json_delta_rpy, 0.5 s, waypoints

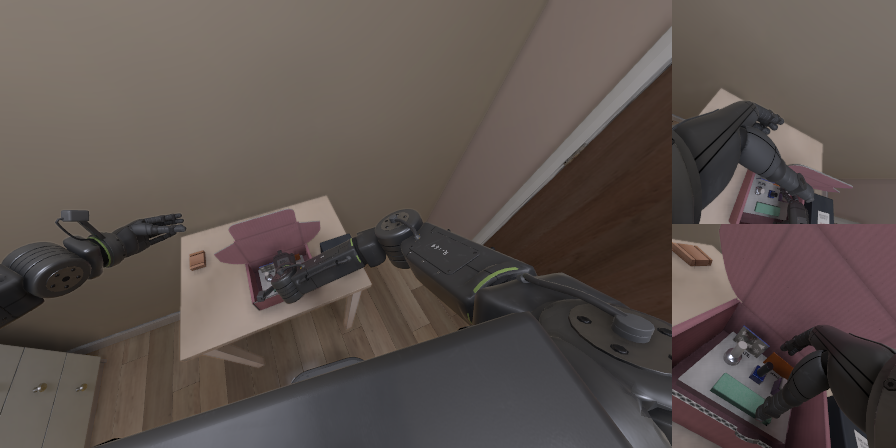R 468 70 871, 15 4 -99, 98 12 15, 78, tips 12 -7 104, 20 82 106, 6 85 106, -9 35 50, -18 33 46. L 511 252 1144, 27 -90 -34, -79 -41 46, 81, tips 13 10 103, 18 -89 104, 3 -90 105, -11 -90 102, -24 -88 86. Base. Head -15 54. Camera 124 -16 1560, 57 -15 -81, -26 -97 0

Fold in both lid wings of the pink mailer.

{"right": {"position": {"x": 2.0, "y": -47.5, "z": 78.1}, "rotation": {"roll": 18.4, "pitch": 8.9, "yaw": -5.3}, "grip": 1.00, "thumb": {"thumb_x": 0.0, "thumb_y": -1.1, "thumb_z": 0.0}, "index": {"index_x": -0.3, "index_y": 4.5, "index_z": -1.1}, "middle": {"middle_x": -0.1, "middle_y": 1.6, "middle_z": -0.5}, "ring": {"ring_x": 0.3, "ring_y": -0.8, "ring_z": 5.3}, "little": {"little_x": 1.0, "little_y": 0.0, "little_z": 1.6}}, "left": {"position": {"x": -0.1, "y": -0.5, "z": -0.1}, "rotation": {"roll": 0.1, "pitch": -0.1, "yaw": 0.0}}, "base": {"forward": -0.1, "left": 0.0, "turn_left": 0.0}}
